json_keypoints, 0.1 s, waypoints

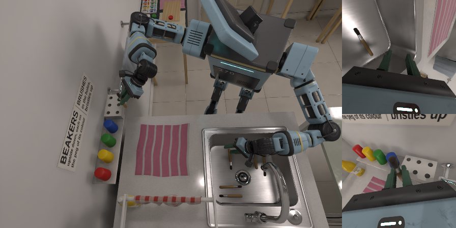R 567 -432 1200, 71 -44 -55, -53 -85 0, 15. L 485 123 935, 14 -63 -76, -10 -77 63, 38. Base. Camera 837 79 1975, -35 -29 -89, -46 88 -11
{"right": {"points": [481.6, -378.9, 1265.8, 575.9, -417.2, 1200.0, 557.3, -447.0, 1199.9]}, "left": {"points": [468.2, 199.1, 1026.0, 482.4, 100.8, 952.7, 487.9, 145.5, 916.6]}, "base": [0.0, 0.0, 0.000]}

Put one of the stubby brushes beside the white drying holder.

{"right": {"points": [514.6, -410.0, 1266.3, 599.1, -463.6, 1198.0, 577.2, -487.8, 1197.8]}, "left": {"points": [485.2, 203.4, 1003.4, 491.7, 111.0, 921.8, 507.8, 157.2, 891.2]}, "base": [-0.6, 0.4, -0.001]}
